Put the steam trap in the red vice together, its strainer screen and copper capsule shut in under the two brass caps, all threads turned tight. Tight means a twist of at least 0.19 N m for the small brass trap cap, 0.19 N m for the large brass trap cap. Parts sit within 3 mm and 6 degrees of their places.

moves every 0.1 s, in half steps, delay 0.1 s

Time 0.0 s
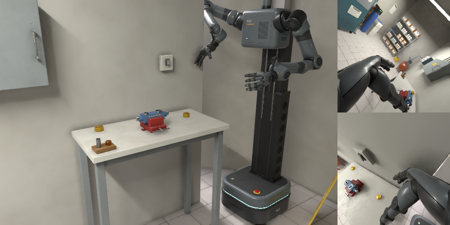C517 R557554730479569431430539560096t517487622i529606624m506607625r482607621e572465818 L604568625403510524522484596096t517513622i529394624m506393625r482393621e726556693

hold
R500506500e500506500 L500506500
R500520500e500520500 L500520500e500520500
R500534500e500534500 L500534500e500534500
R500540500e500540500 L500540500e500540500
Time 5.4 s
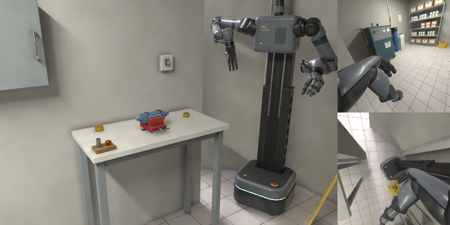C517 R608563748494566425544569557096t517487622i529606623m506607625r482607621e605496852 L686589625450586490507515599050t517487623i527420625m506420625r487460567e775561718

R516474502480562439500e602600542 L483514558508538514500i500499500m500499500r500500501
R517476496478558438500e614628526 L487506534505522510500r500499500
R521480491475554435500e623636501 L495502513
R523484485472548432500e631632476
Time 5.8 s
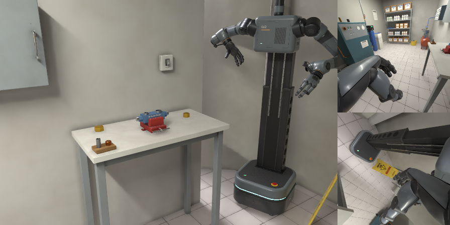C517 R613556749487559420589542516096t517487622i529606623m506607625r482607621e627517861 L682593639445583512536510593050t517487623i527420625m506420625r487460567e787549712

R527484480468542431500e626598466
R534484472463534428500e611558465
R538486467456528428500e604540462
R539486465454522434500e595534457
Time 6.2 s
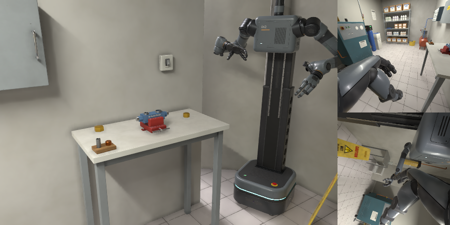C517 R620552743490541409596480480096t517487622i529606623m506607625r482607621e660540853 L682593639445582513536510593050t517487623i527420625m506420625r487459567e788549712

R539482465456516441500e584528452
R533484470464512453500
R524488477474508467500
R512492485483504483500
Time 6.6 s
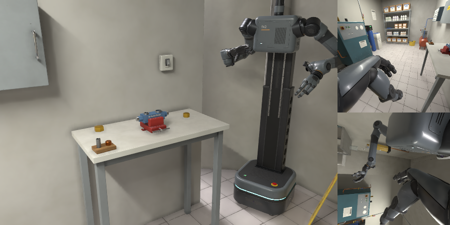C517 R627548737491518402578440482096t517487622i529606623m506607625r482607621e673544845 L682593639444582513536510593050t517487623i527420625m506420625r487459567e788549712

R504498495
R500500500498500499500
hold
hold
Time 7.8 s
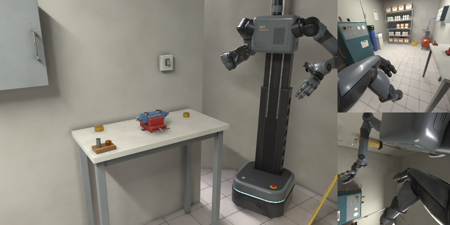C517 R623547723494511401573433488096t517487622i529606623m506607625r482607621e666545833 L679593629444582511533510594050t517487623i527420625m506420625r487459567e782549706

B547503540
B552504541
L499502497 B556504543
B560504542
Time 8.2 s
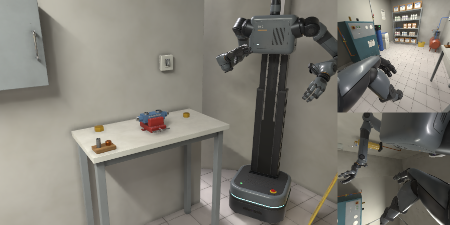C517 R615547696506511401574433497096t517487622i529606623m506607625r482607621e642545806 L683592609443582504521510597050t517487623i527420625m506420625r487459567e775549697

R501500496 B563505543
B566505545
B568505544
B570505543
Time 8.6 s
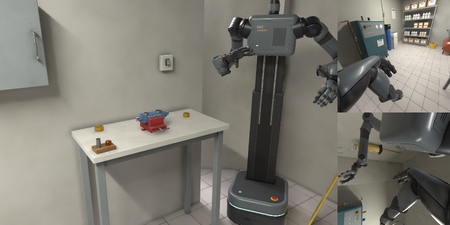C517 R610547661520511403574433507096t517487622i529606623m506607625r482607621e621545774 L688593585443582496508510599050t517487623i527420625m506420625r487459567e767549684

B571505544
B571504543
B572504542
B571504544
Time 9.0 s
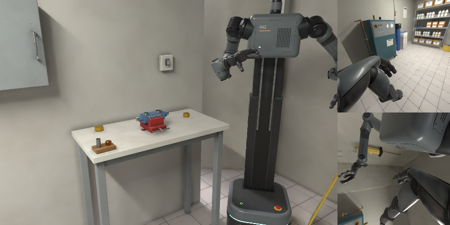C517 R609547628532511406572433517096t517487622i529606623m506607625r482607621e607545746 L696593563444582489495510599050t517487623i527420625m506420625r487459567e762549673

B570504544
B569504542
B567504541
B564504539
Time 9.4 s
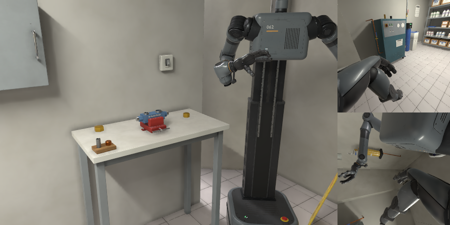C517 R612547591545511411569433527096t517487622i529606623m506607625r482607621e594545707 L708593538446582481481510598050t517487623i527420625m506420625r487459567e758549657

B561503536
B557503533
B553502531
B548502527
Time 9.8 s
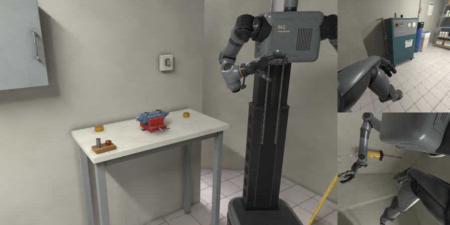C517 R621547555557511419565433536096t517487622i529606623m506607625r482607621e586545664 L724593517449582474467510594050t517487623i527420625m506420625r487459567e756549640

B543502523
B538501520
B533501516
R499500504 L499498502 B528501513
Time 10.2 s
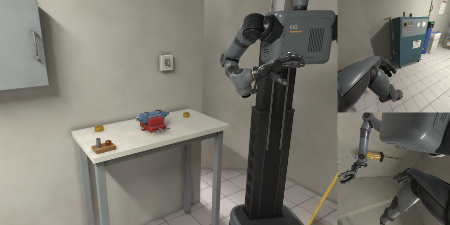C517 R628547536563511423562433541096t517487622i529606623m506607625r482607621e584545646 L733593506452582470460510591050t517487623i527420625m506420625r487459567e756549633

B522500509
B515500504
B509500502
R498498506500500500500
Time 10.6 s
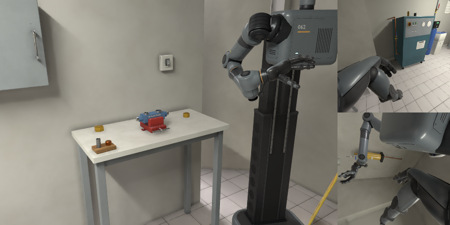C517 R632547525566511426560433544096t517487622i529606623m506607625r482607621e585545634 L738593499453582468457510590050t517487623i527420625m506420625r487459567e756549627

L499498504 B501500499
B502500496
B504500491
B506500485
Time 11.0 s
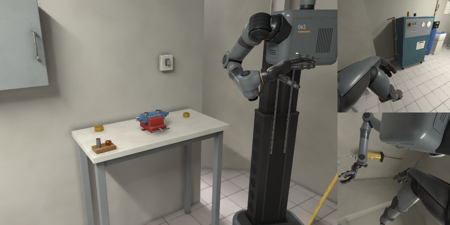C517 R632547525566511425560433543096t517487622i529606623m506607625r482607621e585545633 L738592498453582468457510590050t517487623i527420625m506420625r487459567e756549625

B508500479
B509500475
L498500499 B511500470
B513500467
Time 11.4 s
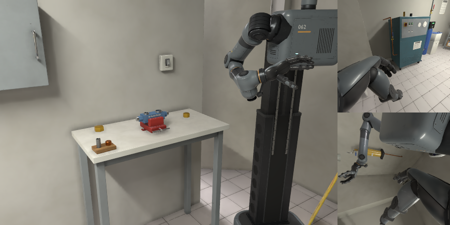C517 R628547522561511422563433540096t517487622i529606623m506607625r482607621e587545633 L733593490451582471462510592050t517487623i527420625m506420625r487459567e758549616

B514500462
B515499457
B517499452
L498500499 B519499449
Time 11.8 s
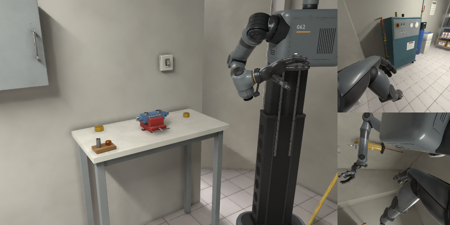C517 R621547520553511416567433533096t517487622i529606623m506607625r482607621e592545634 L721593476448582476472510595050t517487623i527420625m506420625r487459567e760549599

R497500501 B521499446
B522499441
B523498437
B524498434
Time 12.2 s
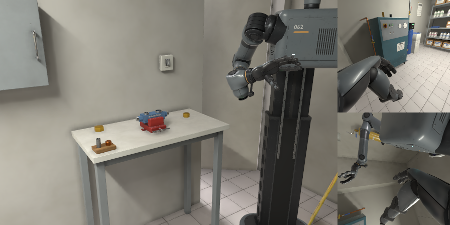C517 R609547517537511408571433521096t517487622i529606623m506607625r482607621e601545634 L700593456445582486489510599050t517487623i527420625m506420625r487459567e758549566

L498500499 B525498433
B527498431
B528497427
L498500499 B529497424
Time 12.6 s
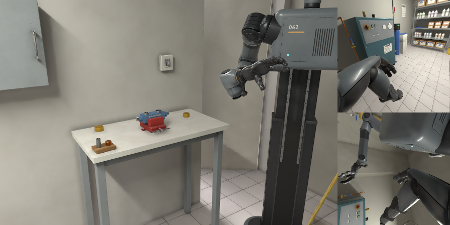C517 R594547516518511402574433506096t517487622i529606623m506607625r482607621e610545633 L671593439443582497509510599050t517487623i527420625m506420625r487459567e750549534

B529497424
B530497423
B531497421
B532497420
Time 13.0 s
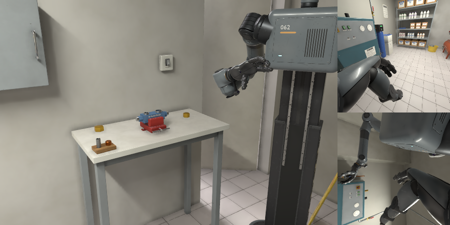C517 R577547519495511401573433489096t517487622i529606623m506607625r482607621e620545629 L633593426444582510532510594050t517487623i527420625m506420625r487459567e733549500

B532497419
B533496418
B533496418
B533496419
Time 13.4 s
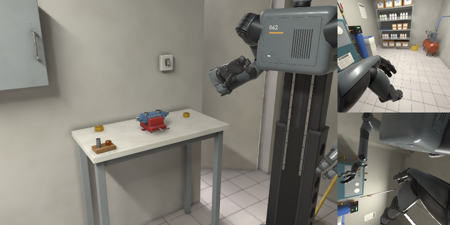C517 R560547527469511405568433470096t517487622i529606623m506607625r482607621e630545622 L590593422448582525555510583050t517487623i527420625m506420625r487459567e705549468

B534496420
B534496418
B533496418
B533496418
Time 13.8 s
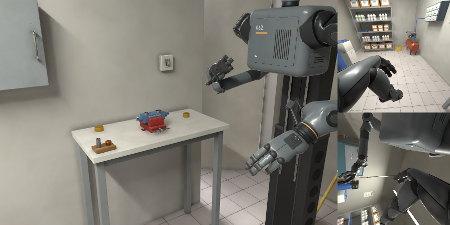C517 R546547537449511415560433456096t517487622i529606623m506607625r482607621e635545615 L552593428455582536573510568050t517487623i527420625m506420625r487459567e679549449

B534496418
B534496418
B533496419
B532496420
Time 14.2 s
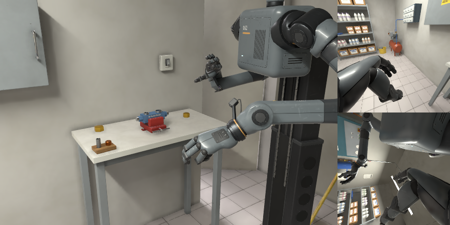C517 R533547555426511434544433440096t517487622i529606623m506607625r482607621e641545601 L506593449468582547589510544050t517487623i527420625m506420625r487459567e629549430

B532497421
B532497424
B531497424
B530497426
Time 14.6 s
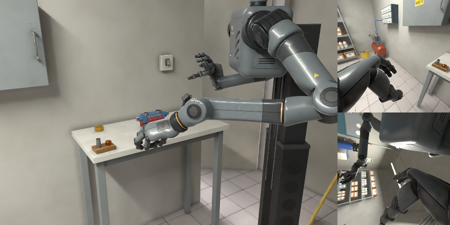C517 R526547572412511455527433431096t517487622i529606623m506607625r482607621e643545590 L474593477481582554598510519050t517487623i527420625m506420625r487459567e587549428

B529497429
B529497431
B528497434
B527497437
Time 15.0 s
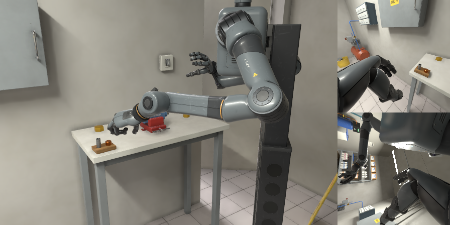C517 R524547588404511474512433427096t517487622i529606623m506607625r482607621e642545582 L453593505493582557599510498050t517487623i527420625m506420625r487459567e559549432

B526498440
B524498444
B523498447
B522498447
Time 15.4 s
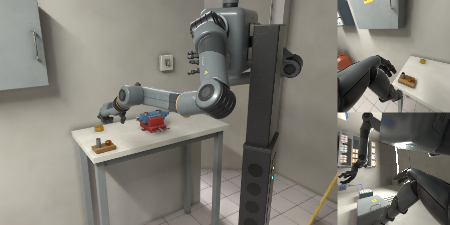C517 R525547603401511495496433426096t517487622i529606623m506607625r482607621e639545573 L438593537505582557597510478050t517487623i527420625m506420625r487459567e527549444

B521498451
B520498455
B519498458
R500500500 B517499462
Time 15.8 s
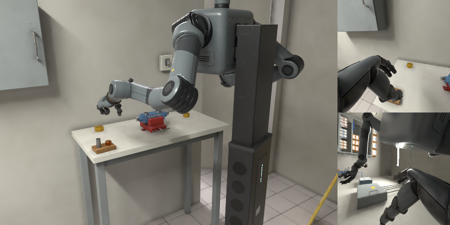C517 R529547616401511512484433428096t517487622i529606623m506607625r482607621e636545566 L432593566514582555592510461050t517487623i527420625m506420625r487459567e502549458

L501498498 B515499465
B514499468
B513499470
B511499474
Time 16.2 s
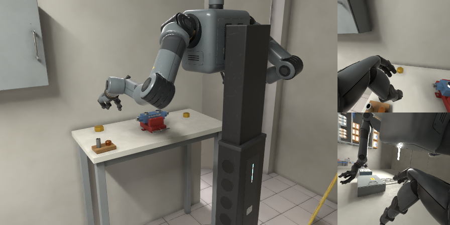C517 R532547624404511524475433430096t517487622i529606623m506607625r482607621e632545562 L430593587521582553586510450050t517487623i527420625m506420625r487459567e487549471

B509499477
L501500498 B508499480
B506499483
L499500497 B504499487
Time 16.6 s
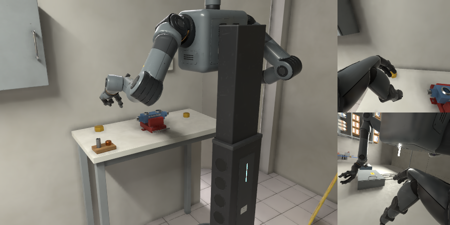C517 R535547630406511532469433432096t517487622i529606623m506607625r482607621e630545559 L430593601525582551582510443050t517487623i527420625m506420625r487459567e477549481

B503499491
L501500498 B502499494
R498500499
hold
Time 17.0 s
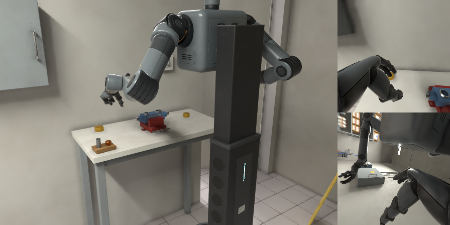C517 R536547631407511534468433433096t517487622i529606623m506607625r482607621e629545559 L430593603526582551581510442050t517487623i527420625m506420625r487459567e475549483

hold
L499500497t500499500i500501500m500501500 B500500500
L494508483496500505500t500495500i500505500m500505500
L487516465491500512500
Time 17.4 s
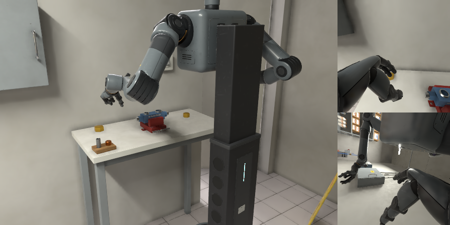C517 R536547631407511534468433433096t517487622i529606623m506607625r482607621e629545559 L430593603526582550581510442049t517486623i527421625m506421625r487459567e475548482

L482524446486500520500t500495500i499505500m500505500
L477530430481498529500t500496500i500505500m500505500
L474534420477498538500t500496500
L473538417473498543500t500497500
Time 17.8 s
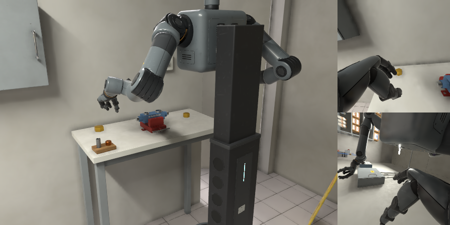C517 R535547631407511534468433433096t517487622i529606623m506607625r482607621e629545559 L425598592513590542579516441038t517481623i526427625m506427625r487459567e481546478

L473540417472498545500t500496499i500503499m500503499r500500499
L471542417472498547500t500499500i500501500m500501500r500501500
L474540422476498542500
L477536430481498533500i500499500m500499500r500500501
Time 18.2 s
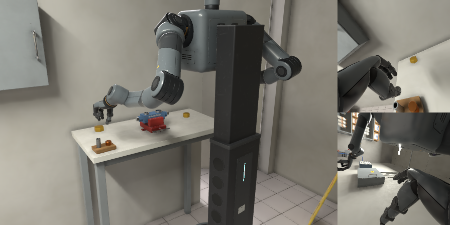C517 R535547631407511534468433433096t517487622i529606623m506607625r482607621e629545559 L418607572480595523572530437030t517477623i526430624m506430624r487460566e498549478

L481528442487498523500m500499500
L488522459493500514500
L492512480
L496504494
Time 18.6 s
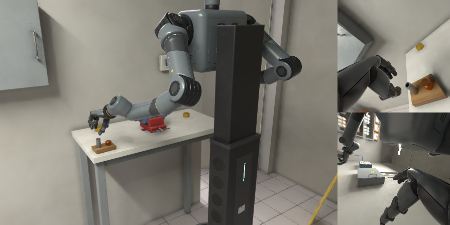C517 R536547631407511534468433433096t517487622i529606623m506607625r482607621e629545559 L413613559462591513566537434032t517478623i526429624m506429624r487460567e511552482

hold
hold
hold
hold
L496508509496498488500t500498500m500501500
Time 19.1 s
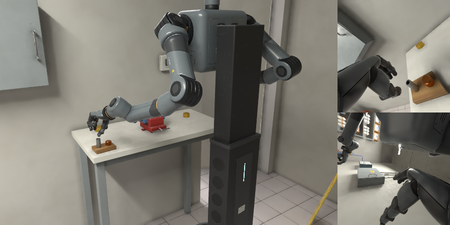C517 R536547631407511534468433433096t517487622i529606623m506607625r482607621e629545559 L412614559461591512566537434032t517478623i526429624m506429624r487460567e511552482

L493518519491498473500t500493499i500503500m500503499r500500498
L491526524489500462500t500498500i500501500m500501500r500500499
L489530524487500455500t500494499i500503500m500503500r500500498
L492532516488500459500t500502500i500499500m500500501r500500501
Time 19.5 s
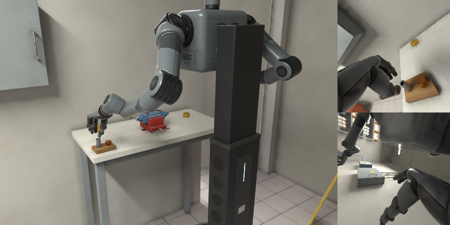C517 R536547631407511534468433433096t517487622i529606623m506607625r482607621e629545559 L412619562482598506572517433027t517474623i526431624m506431624r487460566e494548477

L496530509491500473500i500499500
L500526504494500487500i500499500
L502522501t500502501m500499500
L502514501
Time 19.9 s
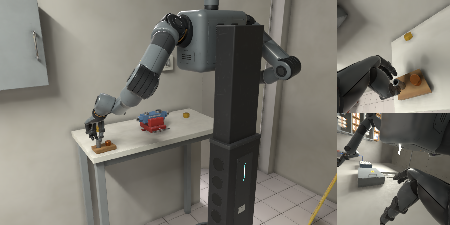C517 R536547631407511534468433433096t517487622i529606623m506607625r482607621e629545559 L412626564500600499574500432029t517476623i526430624m506431625r487460567e476544478

hold
hold
hold
L501500498t500496500i500502500m500503500
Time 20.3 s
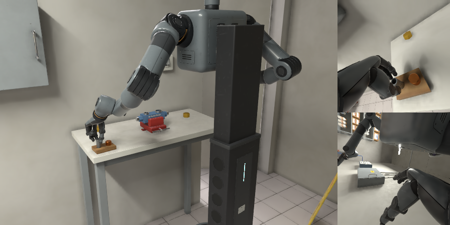C517 R535547631407511534468433433096t517487622i529606623m506607625r482607621e629545559 L411627564499600499574500432029t517476624i526430624m506430625r487460567e476544479

Lt500490500i499507500m500509500
Lt500494500i499511500m500510500
Lt500495500i500504500m500506500
Lm500501500
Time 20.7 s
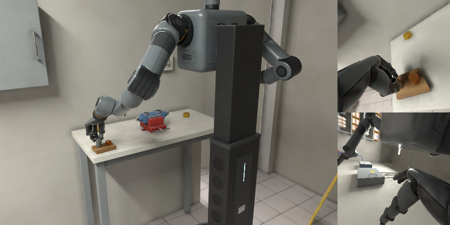C517 R536547631407511534468433433096t517487622i529606623m506607625r482607621e629545559 L412627564499600500574500432015t517470624i525437625m506439625r487460567e476544478

Lt501485495i500504498m500505497r500500498
Lt503476491i499510497m500510495r500500497
L501496498t502481493i499509497m500508496
L500480500i499511497m500508497r500500497e491482490
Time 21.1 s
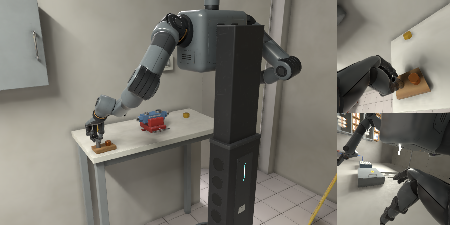C517 R535547631407511534468433433096t517487622i529606623m506607625r482607621e629545559 L412627564499600500574500432011t517466623i525436625m506440624r487460565e476544478

L503462503t502485495r500500497
L516452521r500500497
L531450542r500500497
L544454559t502485495i499510497r500500497
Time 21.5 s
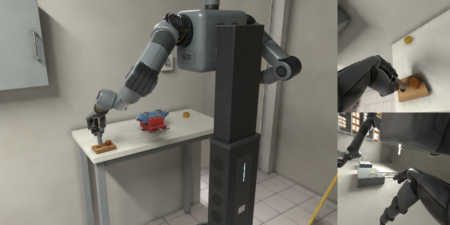C517 R535547631407511534468433433096t517487622i529606623m506607625r482607621e629545559 L415617568499600500574500433011t517466623i525436625m506440624r487460561e475541477

L554460572t502484494i499511496
L558464579t502482494i499512496m500509496r500499498
L560466580t503480493
L562470581r500499499e488542544
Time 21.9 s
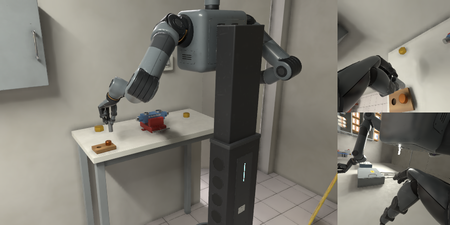C517 R536547631407511534468433433096t517487622i529606623m506607625r482607621e629545559 L426609583499600500574500433011t516466623i525437624m506441624r487459558e475547481

L562472581r500499499
L560474580
L561476583
L562478581
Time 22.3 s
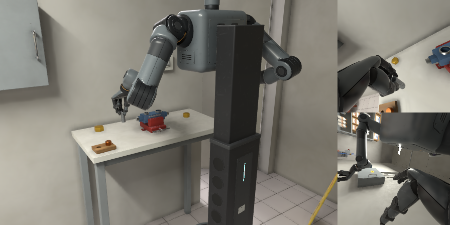C517 R535547631407511534468433433096t517487622i529606623m506607625r482607621e629545559 L440603600499600500574500433011t516466623i525437624m506441624r487458557e473557492

L562480581
L561482583
L562484581e499534589
L559488576e500526585
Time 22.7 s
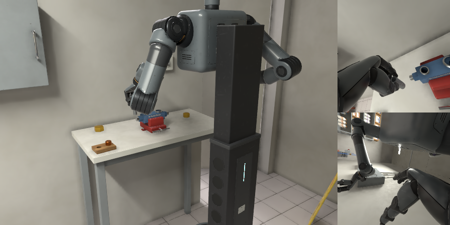C517 R535547631407511534468433433096t517487622i529606623m506607625r482607621e629545559 L453599618499600500574500433011t516466623i525437624m506441624r487458557e473567510

L553494569e507520577
L540504553e510512559
L527510536
L513506516
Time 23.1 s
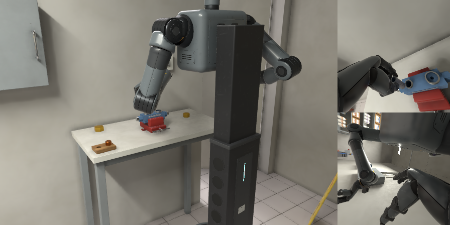C517 R536547631407511534468433433096t517487622i529606623m506607625r482607621e629545559 L464599632499600499574500433011t516466623i525437624m506441624r487458557e474572527

L503502503t502487496i499509497m500505497r500499499
hold
Lm500505498
L500500500499500497500t503486495
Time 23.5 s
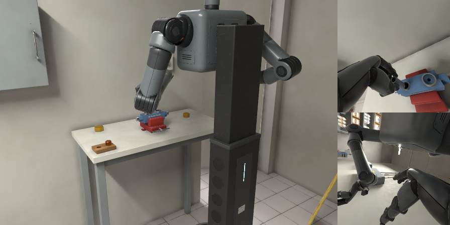C517 R535547631407511534468433433096t517487622i529606623m506607625r482607621e629545559 L465599633499600500574500432011t516467623i525437624m506441624r486457556e475572529

L497502501500500489500t503485495m500506498
L495506502501498481500
L493508502502498477500i499510497
L490508503503498475500
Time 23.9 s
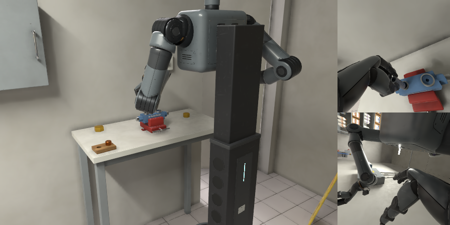C517 R536547631407511534468433433096t517487622i529606623m506607625r482607621e629545559 L464600634509600500574493433011t517467623i525437624m506441624r486457556e475572529

L492506504502498477500
L495504502502500484500
L495506502501500492500
L493508502
